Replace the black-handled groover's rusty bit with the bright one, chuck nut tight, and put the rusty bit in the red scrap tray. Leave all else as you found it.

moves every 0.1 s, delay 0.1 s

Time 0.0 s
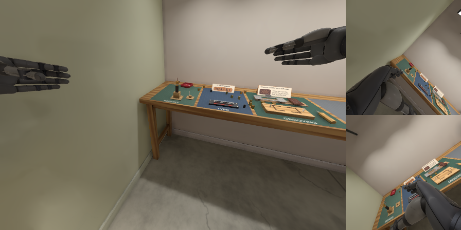C531 R576503349434526571573500568096t515488623i521606624m504606625r487607622l472604602e633554273 L432513321591522535538491408096t515512623i521394624m504394625r487393622l472396602e380579265 E485531

hold
R500499500 L500499500
R500497500e500497500 L500497500e500497500
R500493500e501492498 L500493500e500493500
R500490499e501488498 L500490499e500490500
R499487499e500486499 L500487499e500487500
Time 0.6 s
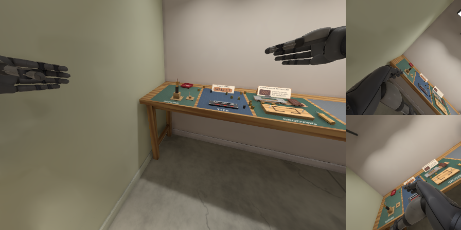C531 R576502349434526571573500568096t515488623i521606624m504606625r487607622l472604602e633554273 L432513321591522535538491408096t515512623i521394624m504394625r487393622l472396602e380579265 E485531

R499484500e500483499 L500484500e500484500
R500480500e500481501 L500481500e500481500
R500477500e498482507 L500478500e500478500
R500475500e495483514 L500475500e500476501
R500475501e495483516 L500475500e500475501
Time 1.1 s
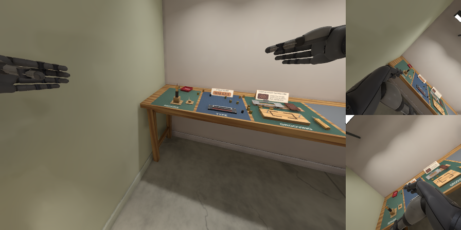C531 R576502349434526571573500568096t515488623i521606624m504606625r487607622l472604602e632556275 L432513321591522535538491408096t515512623i521394624m504394625r487393622l472396602e380579265 E485531

R500475501e496481512 L500475500e500475501
R500476500e498478505 L500476500e500476500
R500478499e502476496 L500479500e500479500
R500479499e502478496 L500480499e500480500
R500479499e499481503 L500479499e500480500
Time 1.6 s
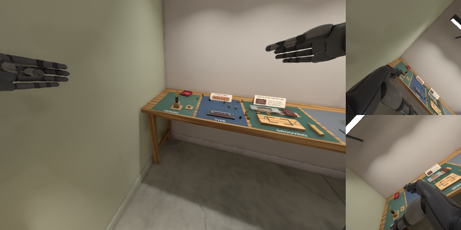C531 R576501349434526571573500568096t515488623i521606624m504606625r487607622l472604602e631556279 L432512321591522535538491408096t515512623i521394624m504394625r487393622l472396602e380578265 E485531

R500479500e499480503 L500478500e500479500
R499479501e500478499 L500479501e500478500
R500479500e501478497 L500480500e500480500
R500480499e501480498 L499481499e500481500
R500481500e500482501 L500481500e500481500
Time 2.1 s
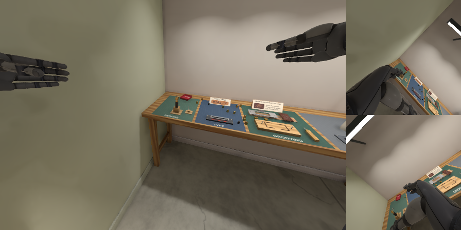C531 R576501349434526571573500568096t515488623i521606624m504606625r487607622l472604602e631556279 L432512321591522535538491408096t515512623i521394624m504394625r487393622l472396602e380578265 E485531

R500481500e500482501 L500481500e500481500
R500481500e500481500 L500481500e500481500
R500481500e499482502 L500481500e500481500
R500482500e501481497 L500482500e500482499
R499481500e501479498 L500480500e500480500
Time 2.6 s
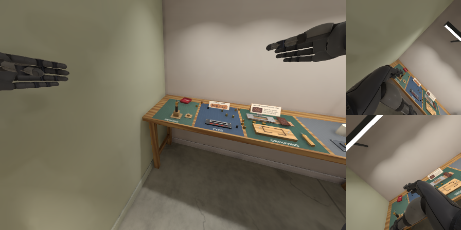C531 R576501349434526571573500568096t515488623i521606624m504606625r487607622l472604602e631557280 L432511321591522535538491408096t515512623i521394624m504394625r487393622l472396602e380578265 E485531

R499479499e500479500 L500479499e500480500
R500479500e501479498 L500480499e500480500
R500481500e501479497 L500481500e500481500
R501481500e500482500 L500481500e500481500
R500481500e500482501 L500481500e500481500
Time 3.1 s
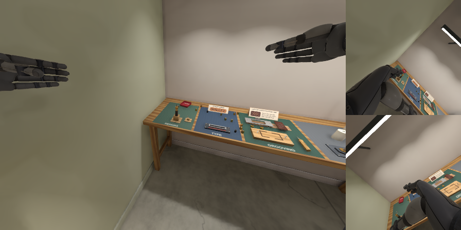C531 R576501349434526570573500568096t515488623i521606624m504606625r487607622l472604602e631556279 L432512321591522535538491408096t515512623i521394624m504394625r487393622l472396602e380578265 E485531

R500481500e500481499 L500481500e500481500
R500481500e500481500 L500481500e500481500
R500480500e498482504 L500480500e500480500
R500480500e500480499 L500480500e500481500
R500480500e500480499 L499480500e500481500
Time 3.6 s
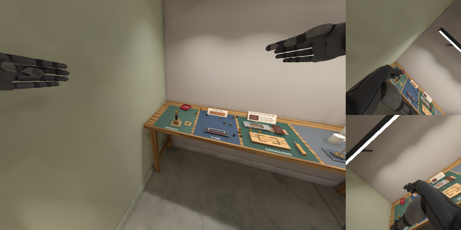C531 R576501349434526570573500568096t515488623i521606624m504606625r487607622l472604602e631557280 L432511321591522535538491408096t515512623i521394624m504394625r487393622l472396602e380578265 E485531

R500481499e501480497 L500482499e500482499
R500480499e500480500 L500480499e500480500
R500480500e500481501 L500480500e500480500
R500479500e499481502 L500479500e500479500
R499480500e501479498 L500480500e500480500
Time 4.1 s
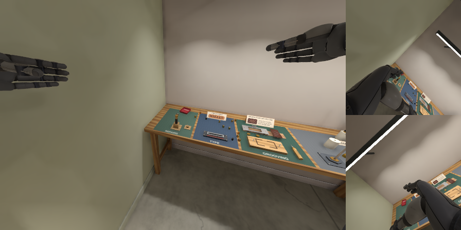C531 R576501349434526571573500568096t515488623i521606624m504606625r487607622l472604602e631557279 L432512321591522535538491408096t515512623i521394624m504394625r487393622l472396602e380578265 E485531

R499481500e501479497 L500480500e500481500
R500480499e500480499 L500481500e500481500
R500481500e500481500 L500481500e500481500
R500481500e500481499 L500481500e500482500
R500482500e501480496 L500482500e500482499
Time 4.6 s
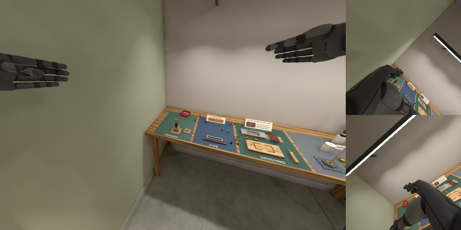C531 R576501349434526570573500568096t515488623i521606624m504606625r487607622l472604602e631556279 L432512321591522535538491408096t515512623i521394624m504394625r487393622l472396602e380578265 E485531

R501484500e505477486 L500484500e500484498
R500487500e507475478 L500487499e500487498
R500489498e504482486 L500489499e500490499
R500493498e501492497 L500493499
R500497501e499498502
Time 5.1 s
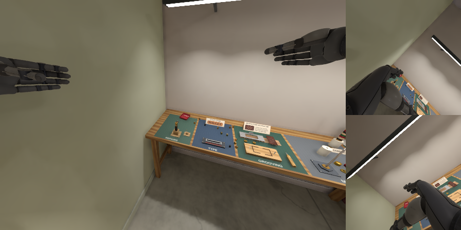C531 R576503349434526571573500568096t515488623i521606624m504606625r487607622l472604602e633554273 L432514321591522536538491408096t515512623i521394624m504394625r487393622l472396602e380579265 E485531

Re499500502
L500499501
hold
hold
hold
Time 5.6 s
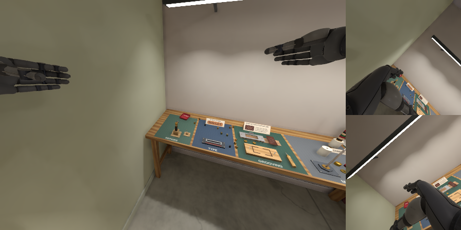C531 R576503349434526571573500568096t515488623i521606624m504606625r487607622l472604602e633554273 L432514320591522535538491408096t515512623i521394624m504394625r487393622l472396602e380579264 E485531

B500500496
B500500485
B500500471
R502500499 B501500458
R504500498 L503499500 B501500448
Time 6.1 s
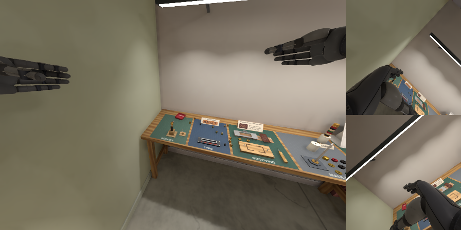C531 R576503349434526571573500568096t515488623i521606624m504606625r487607622l472604602e633554275 L432514320591522535538491408096t515512623i521394624m504394625r487393622l472396602e380579262 E485531

L503499501 B501500439
B501500432
B501500428
L500500500 B501500426
B501500427
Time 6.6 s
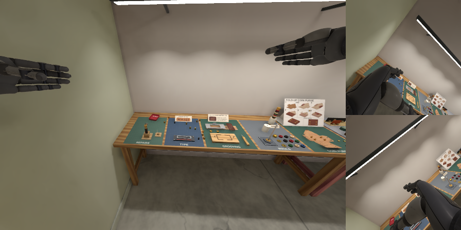C531 R576503348434526570573500568096t515488623i521606624m504606625r487607622l472604602e632553275 L432513321591522535538491408096t515512623i521394624m504394625r487393622l472396602e379579261 E485531

R501500499 B501500429
B501500434
B501500442
B500500453
R498499500 L498500499 B500500464
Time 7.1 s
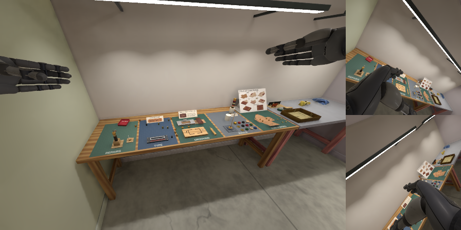C531 R577503348434526571573500568096t515488623i521606624m504606625r487607622l472604602e632553273 L432513321591522535538491408096t515512623i521394624m504394625r487393622l472396602e379579263 E485531

R497499500 B500500476
L498500499 B501500489
R498500501 L498500499 B503500498
B508500501
B515500500
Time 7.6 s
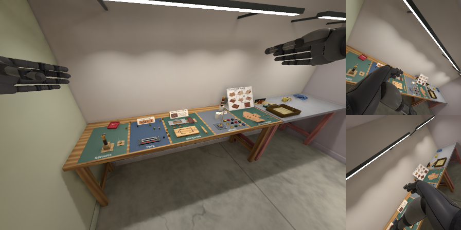C531 R576503349434526570573500568096t515488623i521606624m504606625r487607622l472604602e633553272 L432513320591522535538491408096t515512623i521394624m504394625r487393622l472396602e380579265 E485531

L499501503 B523500500
B530500500
B536500500
B541500499
B547500499
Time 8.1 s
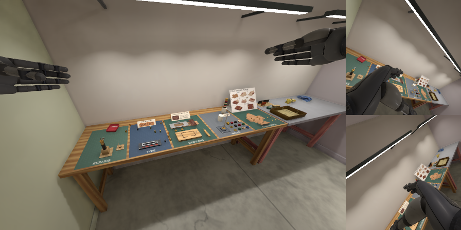C531 R576503349434526571573500568096t515488623i521606624m504606625r487607622l472604602e634554270 L432513321591522536538491408096t515512623i521394624m504394625r487393622l472396602e380579263 E485531

B552500499
B557500499
B561500499
B564500499
B567500499
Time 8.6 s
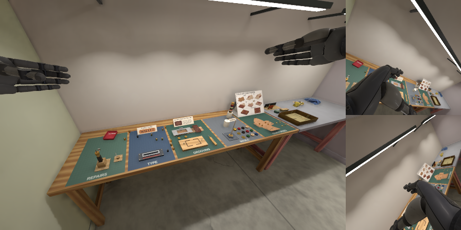C531 R576503349434526571573500568096t515488623i521606624m504606625r487607622l472604602e634554269 L432513321591522536538491408096t515512623i521394624m504394625r487393622l472396602e381579261 E485531

B569500499
B571500499
B572500499
B572500499
B570500499
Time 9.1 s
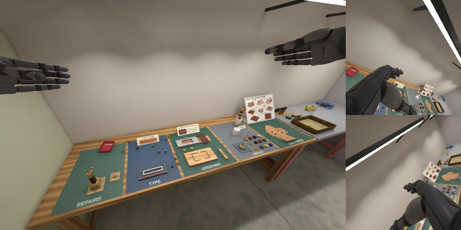C531 R576503349434526571573500568096t515488623i521606624m504606625r487607622l472604602e634554269 L432513321591522535538491408096t515512623i521394624m504394625r487393622l472396602e381579261 E485531

B569500499
R500499498 B567500499
B565500499
B561499499
B557499499
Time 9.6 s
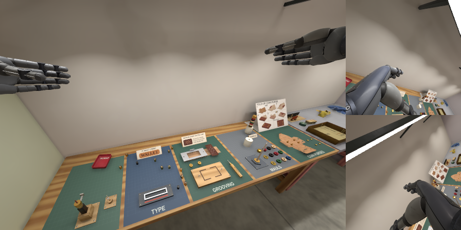C531 R576503349434526571573500568096t515488623i521606624m504606625r487607622l472604602e634554270 L432513321591522535538491408096t515512623i521394624m504394625r487393622l472396602e381579261 E485531

B552500500
B547500502
B542500500
B536500499
B530500500
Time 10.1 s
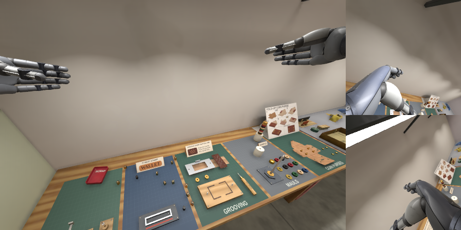C531 R576503349434526570573500568096t515488623i521606624m504606625r487607622l472604602e634554271 L432514321591522535538491408096t515512623i521394624m504394625r487393622l472396602e381579262 E485531

B523500500
B516500500
B509500499
B503500501
B501500508
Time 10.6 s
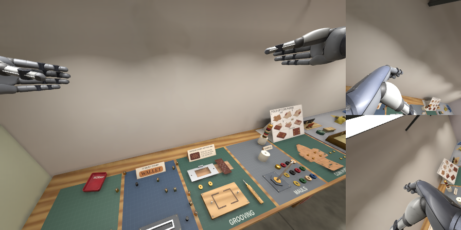C531 R576503349434527570573500568096t515488623i521606624m504606625r487607622l472604602e633554272 L432514321591522535538491408096t515512623i521394624m504394625r487393622l472396602e380579264 E485531

B501500520
B502500533
L497501502 B503500544
R496500502 L496501501 B504500553
R497500501 B505500561
